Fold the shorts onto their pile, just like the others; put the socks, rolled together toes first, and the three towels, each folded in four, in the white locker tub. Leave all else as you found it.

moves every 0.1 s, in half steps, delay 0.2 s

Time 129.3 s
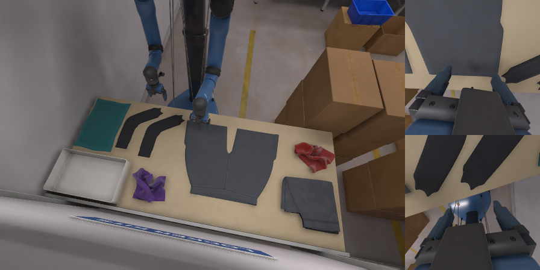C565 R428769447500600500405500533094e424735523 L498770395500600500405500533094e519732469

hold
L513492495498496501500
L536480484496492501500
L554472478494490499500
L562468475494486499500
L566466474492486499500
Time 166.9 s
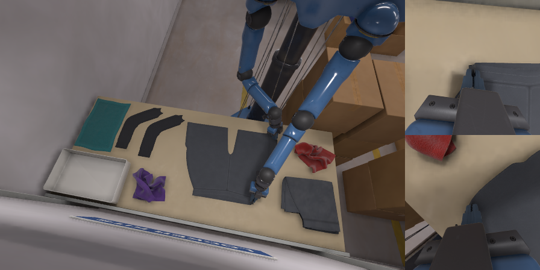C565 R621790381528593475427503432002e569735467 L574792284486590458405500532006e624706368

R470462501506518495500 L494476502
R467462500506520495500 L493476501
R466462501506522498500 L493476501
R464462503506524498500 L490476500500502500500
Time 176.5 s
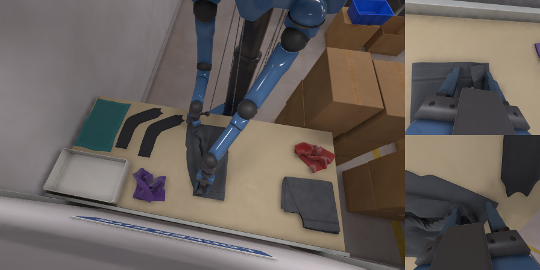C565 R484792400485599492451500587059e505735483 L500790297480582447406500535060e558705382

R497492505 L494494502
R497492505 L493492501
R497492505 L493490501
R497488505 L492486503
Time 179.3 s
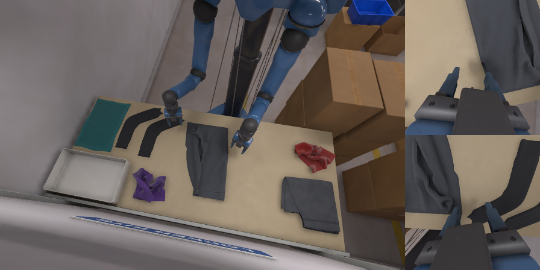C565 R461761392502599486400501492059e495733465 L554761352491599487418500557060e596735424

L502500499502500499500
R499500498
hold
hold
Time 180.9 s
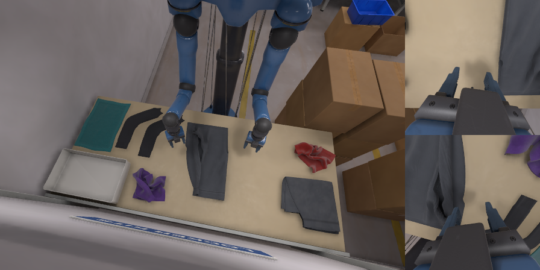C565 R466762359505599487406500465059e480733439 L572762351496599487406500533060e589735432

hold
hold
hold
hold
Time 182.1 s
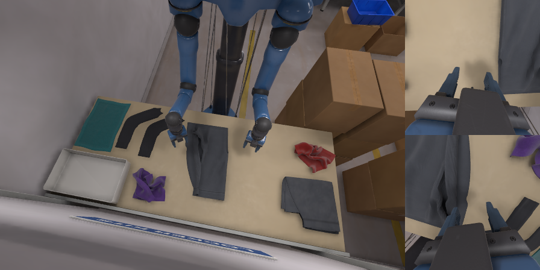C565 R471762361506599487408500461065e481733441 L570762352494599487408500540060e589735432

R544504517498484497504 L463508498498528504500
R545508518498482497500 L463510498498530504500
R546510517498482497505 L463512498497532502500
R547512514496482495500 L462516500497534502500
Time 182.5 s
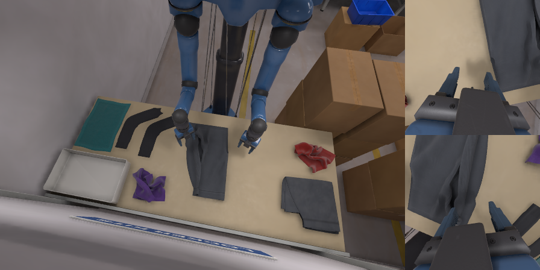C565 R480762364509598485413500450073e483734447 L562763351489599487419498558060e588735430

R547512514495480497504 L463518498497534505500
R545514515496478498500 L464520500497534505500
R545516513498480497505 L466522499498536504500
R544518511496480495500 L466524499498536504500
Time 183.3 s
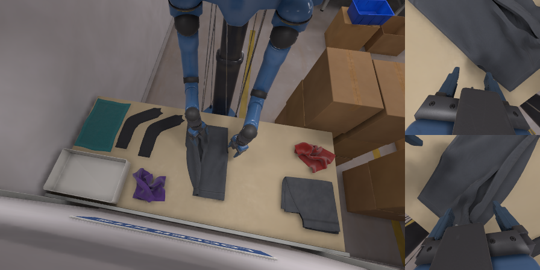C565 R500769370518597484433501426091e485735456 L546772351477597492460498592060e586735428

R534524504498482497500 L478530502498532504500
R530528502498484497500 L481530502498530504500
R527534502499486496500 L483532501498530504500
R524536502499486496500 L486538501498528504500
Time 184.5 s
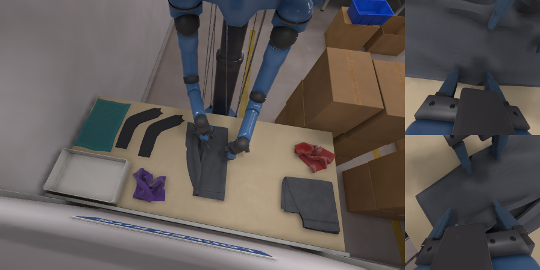C565 R516787372528595487458500409091e485735458 L536793352469595505517500599060e584734423

hold
L498502501
L498502501
hold
L500500500
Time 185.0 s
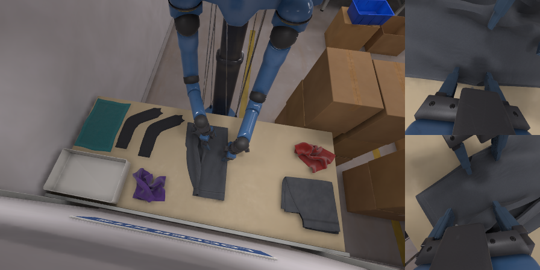C565 R516787372528595487458500409091e485735458 L536793352469595505517500599060e584734423

L500502500
hold
L500502500
hold
L498502501
L498504501
hold
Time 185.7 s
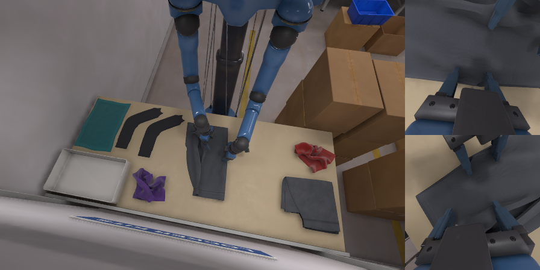C565 R516787372528595487458500409091e485735458 L536794352469595505517501599060e584734423

hold
R498514501
R497528502
R495528504
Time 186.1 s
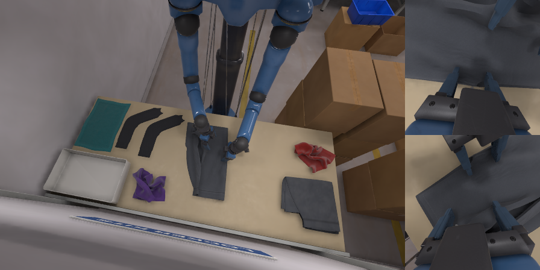C565 R516788372528595487458500409091e485735458 L535794352469595505517501599060e584734423

R492522506
R486514508
R480508510
R474504513
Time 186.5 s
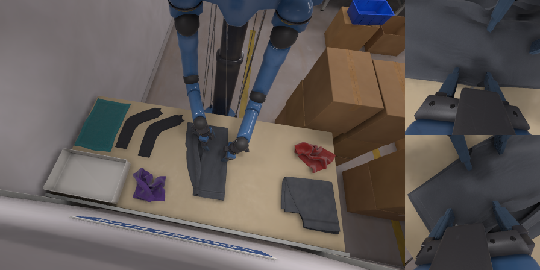C565 R515793373528595487458500409091e485735459 L535794352469595505517501599060e584734423

R470502513
R468500515
R468500517
R468500517
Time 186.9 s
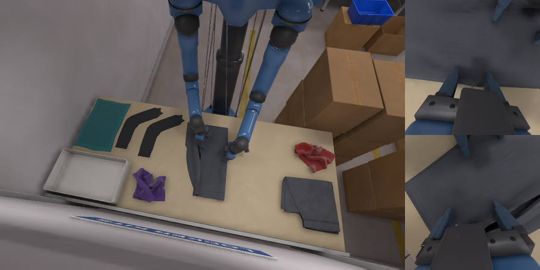C565 R509794376528595487458500409091e484735462 L535794352469595505517501599060e584734423

R466502519
R465502520
R464500518
R462500520
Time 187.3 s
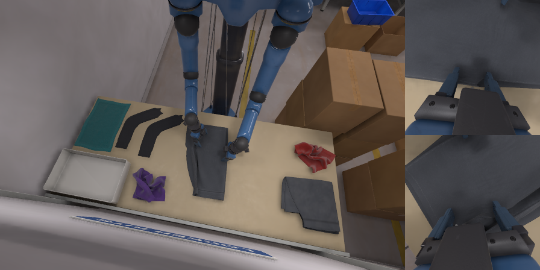C565 R501794380528595487458500409091e484735467 L535794352469595505517501599060e584734423

R462500520
R462500520
R463502521
R463502521
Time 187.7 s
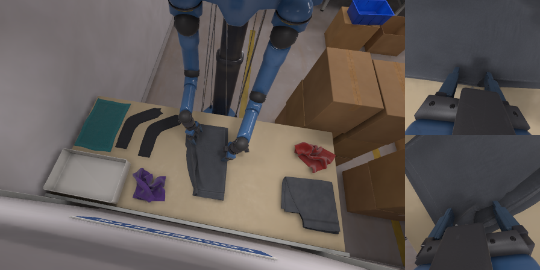C565 R493794384529595487458500409091e486735470 L535794352469595505517501599060e584734423

R462500520
R462500520
R462500520
R464500518
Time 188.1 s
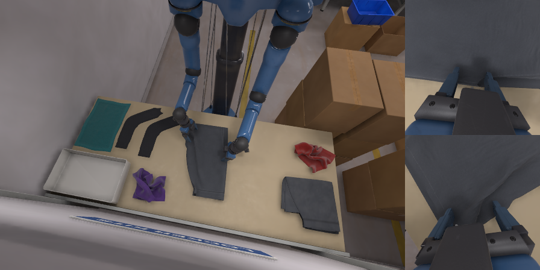C565 R485794389529595487458500409091e488734473 L535794352469595505517501599060e584734423

R465500517
R464500516
R465498514
R467494513
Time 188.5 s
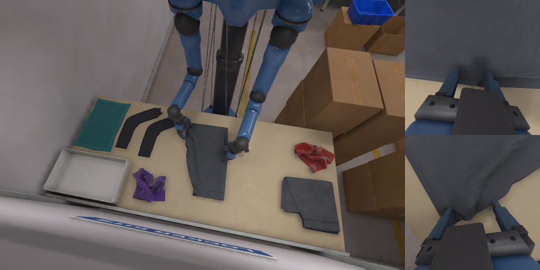C565 R476794393529595487458500409091e490734474 L535794352469595505517501599060e584734423

R469486512
R471476512
R475470510
R475470507
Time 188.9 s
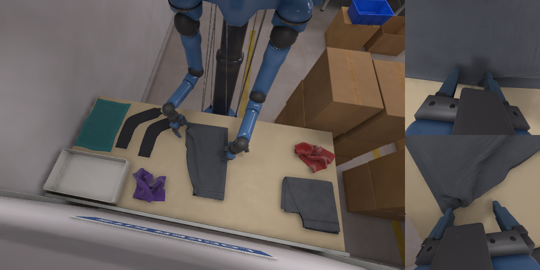C565 R469791396528595487458500409091e492734473 L535794352469595505517501599060e584734423

R477472503
R479474499
R479474496
R479474493
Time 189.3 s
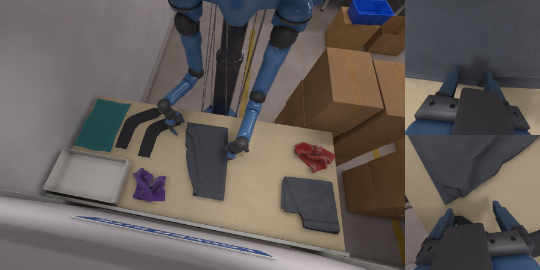C565 R464785397528595487458500409091e492734471 L535794352469595505517501599060e584734423

R479474489
R480476488
R480478485
R481478482
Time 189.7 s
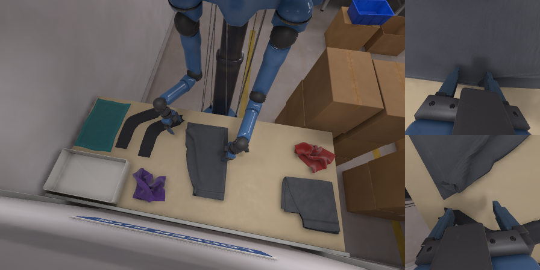C565 R459779395528595487458500409091e490735467 L535794352469595505517501599060e584734423

R482478481
R482480481
R484480480
R486480478
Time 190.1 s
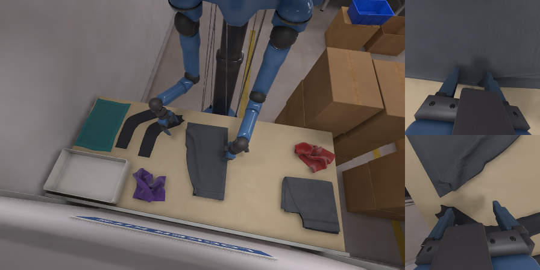C565 R455774391528595487458500409091e486735462 L535794352469595505517501599060e584734423

R490484480
R493490488
hold
hold
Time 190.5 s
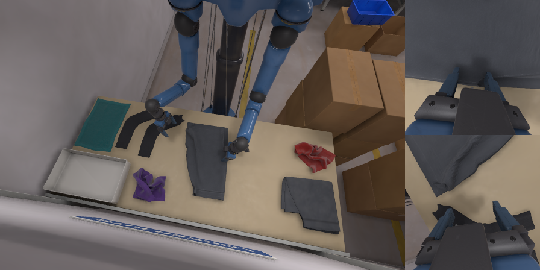C565 R452771387528595487458500409091e482735457 L535794352469595505517501599060e584734423

hold
R510500490500496503500
R520500480501492504500
R524502476501490504500
R524504476500490503500
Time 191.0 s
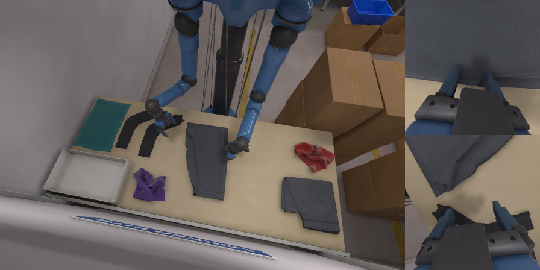C565 R452770386528595487459500409091e482735456 L535794352469595505517501599060e584734423

R524504476500490503500
R524504476501490504500
R523504477502488503500
R523506477502488503500
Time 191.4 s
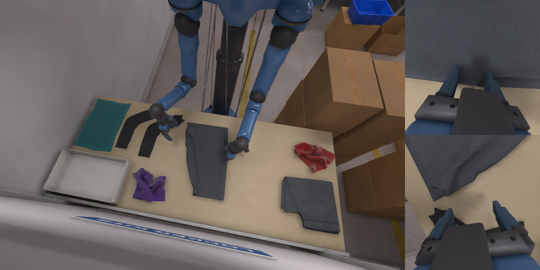C565 R458771381526596490467499406091e481735454 L535794352469595505517501599060e584734423

R524508476501488504500
R524510479501488504500
R524510479501486504500
R524510482501486504500
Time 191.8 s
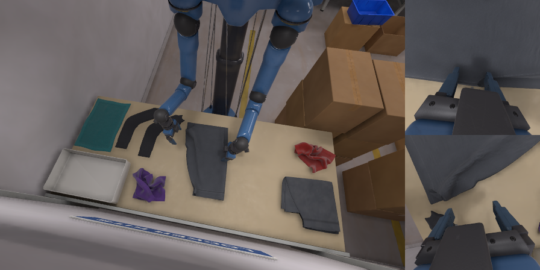C565 R463773376523597494476500403091e480735450 L535794352469595505517501599060e584734423

R523512484501486504500
R523514484501486504500
R523514487499486506500
R523516490499488506500
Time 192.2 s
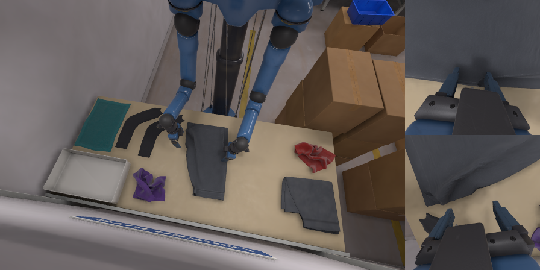C565 R468775371520598497486500401091e480734447 L535794352469595505517501599060e584734423

R524522492500492503500
R524528492
R522534493
R522538493
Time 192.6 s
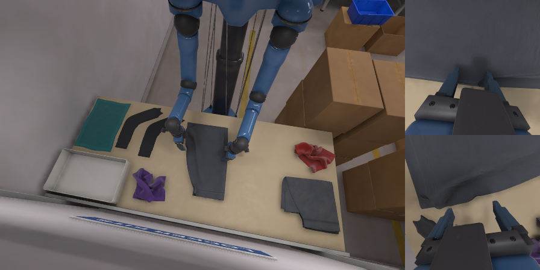C565 R474780369517599499495500400091e481734446 L535794352469595505517501599060e584734423

R519540495
R513538500
R507534515
R504528528
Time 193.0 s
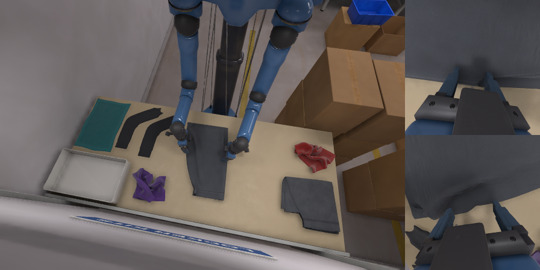C565 R478788367517599499495500400091e482734446 L535794352469595505517501599060e584734423

R501516537
R502504542500500500500
R503500546
R501500547
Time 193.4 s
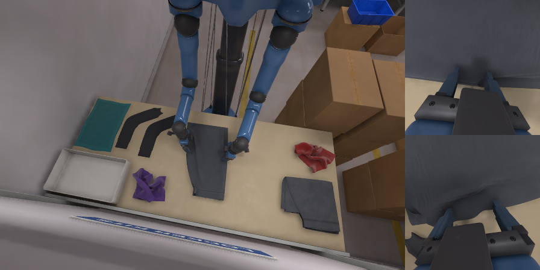C565 R479794373517599499495500400091e483735452 L535794352469595505517501599060e584734423

R500502548
R501502550
R501500550500500500503
R501500550
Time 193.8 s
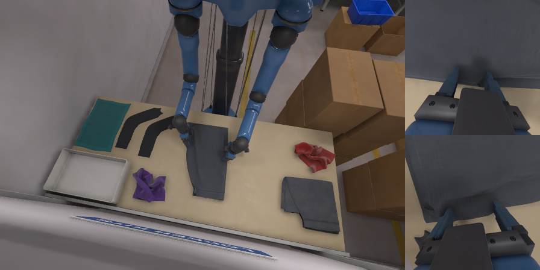C565 R480794383517599499495500400091e485735462 L535794352469595505517501599060e584734423

R501500547
R501500547
R500502546
R501500540
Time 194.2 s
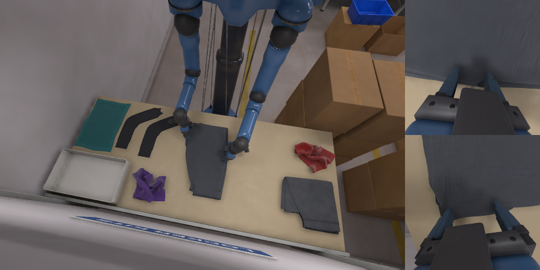C565 R480794394517599498495499400093e487734473 L535794352469595505517501599060e584734423

R500498533
R499496531
R499482528
R501468524
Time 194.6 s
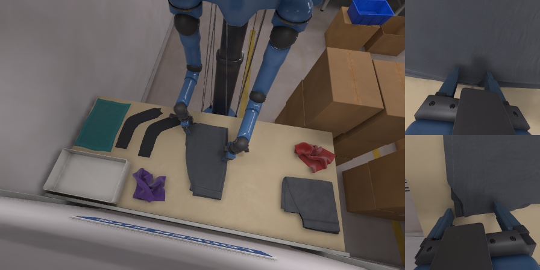C565 R480794404517599499495500400094e491732483 L535794352469595505517501599060e584734423

R500464516
R495468504
R493472498
R492472493
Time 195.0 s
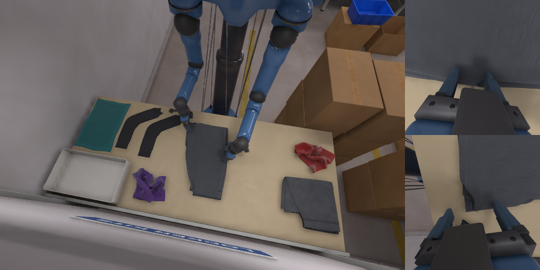C565 R480788408517599498495499400094e492731486 L535794352469595505517501599060e584734423

R491474489
R492476486
R490476485
R490476480
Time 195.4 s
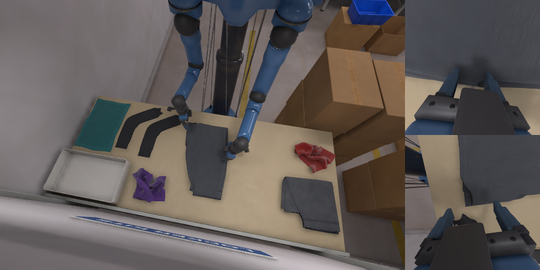C565 R478782407517599499495499400094e492732484 L535794352469595505517501599060e584734423

R489478476
R487482474
R487482470
R487482467
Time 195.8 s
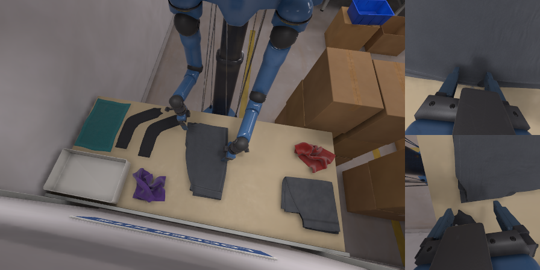C565 R476777403517599499495500400094e491733478 L535794352469595505517501599060e584734423

R486484465
R484486464
R486486463
R487488464
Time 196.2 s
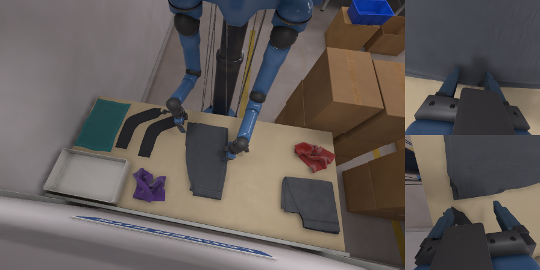C565 R473773396517599499495500400094e488735470 L535794352469595505517501599060e584734423

R493494478
R497498492
hold
hold
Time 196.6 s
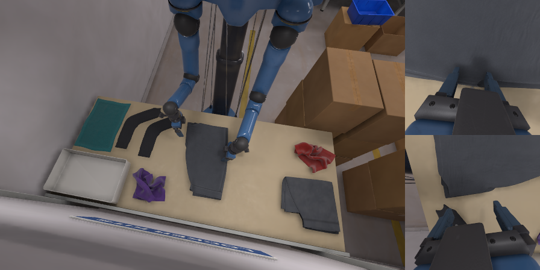C565 R470771389517599499495500400094e485735462 L535794352469595505517501599060e584734423

R502500483500508500496
R504498466499518498491
R504498459499524498500
R504500456499526498488
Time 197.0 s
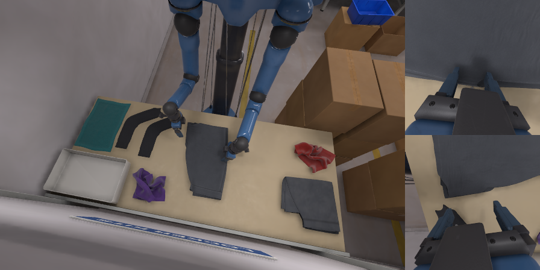C565 R470771387517599498493500400094e485735461 L535794352469595505517501599060e584734423

R505500455498526497500
R507498454498526497494
R506498449498528497500
R506500449498530497493
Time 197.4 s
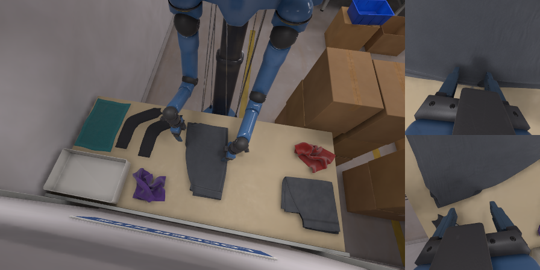C565 R471771378518598494473499404078e483735455 L535794352469595505517501599060e584734423

R507498447498532497500
R508498445498532497493
R510498444498534497500
R508498443499534498492
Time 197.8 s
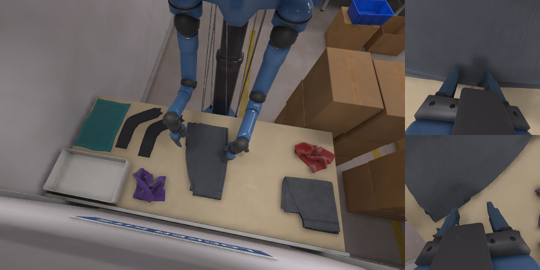C565 R472771366518598488452499412065e481734448 L535794352469595505517501599060e584734423

R510500441499534498500
R511500443498536497493
R511498443498536497500
R513498442498536497492
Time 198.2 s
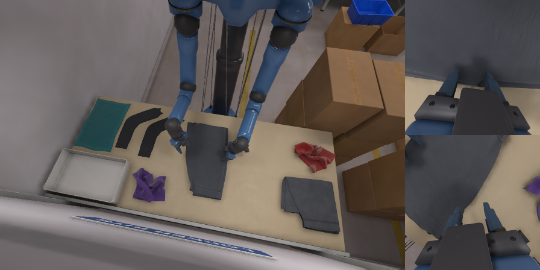C565 R474771353516597483431499428050e480733439 L535794352469595505517501599060e584734423

R511500443498536497500
R511500443496536498500
R516500442493536498500
R518502442492536499500
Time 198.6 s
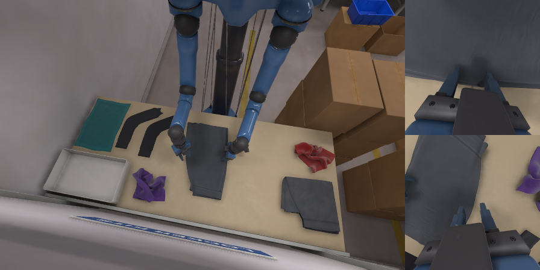C565 R477771340513597477413500450035e480731431 L535794352469595505517501599060e584734423

R520508444492536499500
R521512443492534499500
R522514444493532501500
R521518448494532499500
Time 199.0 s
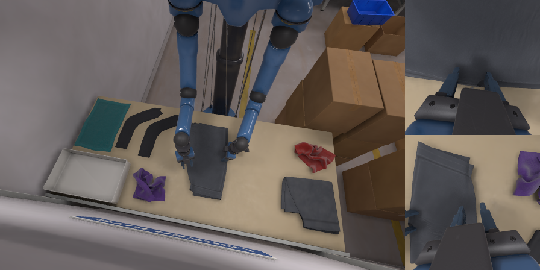C565 R481772327506595469403499476035e482728424 L535794352469595505517501599060e584734423

R519522452493532498500
R515522455492530499500
R509524460493528501500
R506526465494526499500
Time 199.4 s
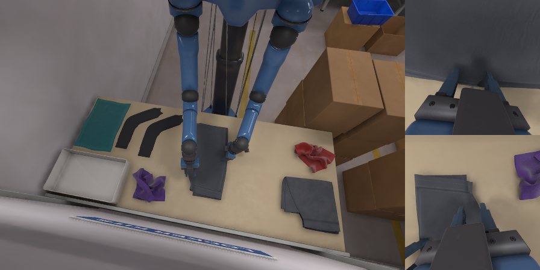C565 R485776316499593464400499502035e485724416 L535794352469595505517501599060e584734423

R502530470494522499500
R497534474496516501500
R497544480497510500500
R496550482
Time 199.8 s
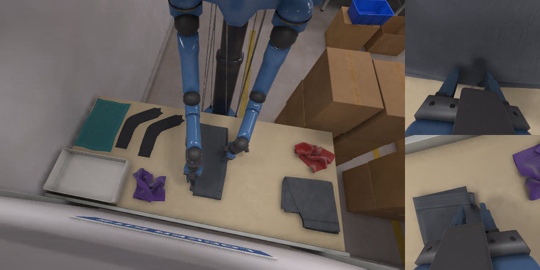C565 R486782307491592461402500522035e487720410 L535794352469595505517501599060e584734423

R498534491
hold
hold
hold
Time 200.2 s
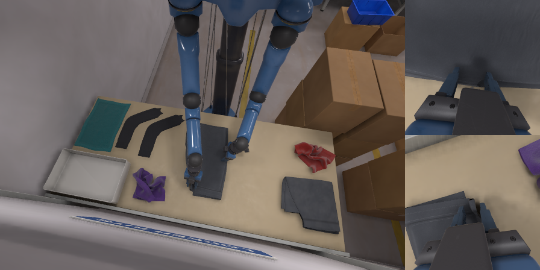C565 R486791304489591460403500526035e488716404 L535794352469595505517501599060e584734423

R500500500500500500470
hold
hold
hold
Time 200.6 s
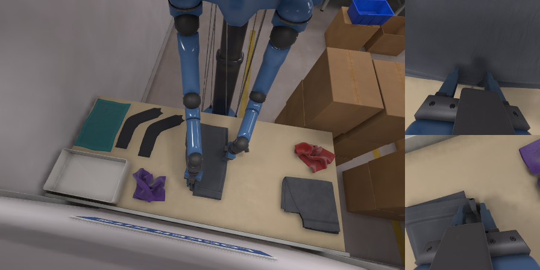C565 R486791304490591460403500526035e488716404 L535794352469595505517501599060e584734423

hold
hold
hold
hold
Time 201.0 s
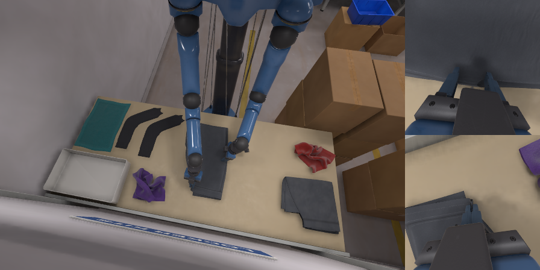C565 R486791304489591460403500526003e488716404 L535794352469595505517501599060e584734423

hold
R502498496
R503498490
R506496485
R506496482
R507496479
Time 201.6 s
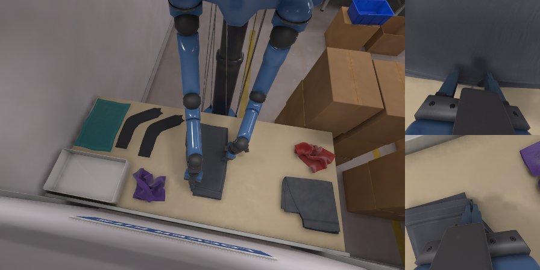C565 R486791302489591460403500526003e488715403 L535794352469595505517501599060e584734423

R508498478
R506498482
R505498486
hold
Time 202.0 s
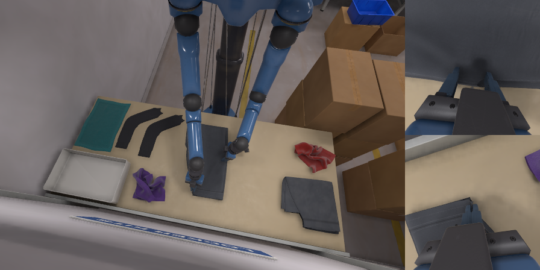C565 R488791298490591460403500526003e489710397 L535794352469595505517501599060e584734423

R500500497
hold
hold
hold
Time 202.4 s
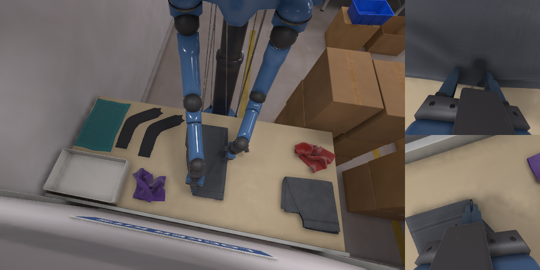C565 R488791297490591461403500526003e489707394 L535794352469595505517501599060e584734423

hold
R500500500500500500526
hold
hold
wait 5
